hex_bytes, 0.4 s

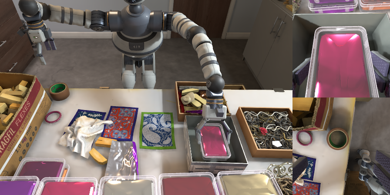R -467 518 835, 0 100 0, -7 0 100, 120. L 265 688 475, -3 77 -64, -100 0 5, 103. Camera 749, 0 68 73, 100 0 0

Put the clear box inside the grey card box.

80080080080080080000E7467FE8DF80080080000A
